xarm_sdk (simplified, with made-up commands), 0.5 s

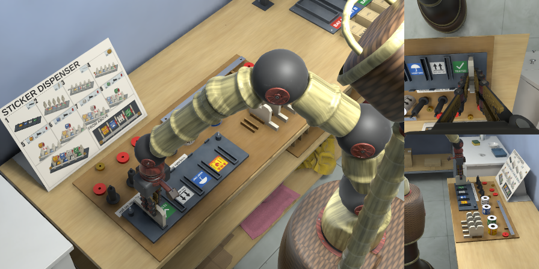R 519 244 101, 7 1 -100, 10 99 1, 11. Base. Camera -102 821 1492, 38 -49 -79, -80 -60 -1
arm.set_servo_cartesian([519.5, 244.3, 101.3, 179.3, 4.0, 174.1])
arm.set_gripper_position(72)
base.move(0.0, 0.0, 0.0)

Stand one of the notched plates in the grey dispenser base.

arm.set_servo_cartesian([523.6, 244.2, 93.7, 179.2, 0.6, 174.2])
arm.set_gripper_position(1)
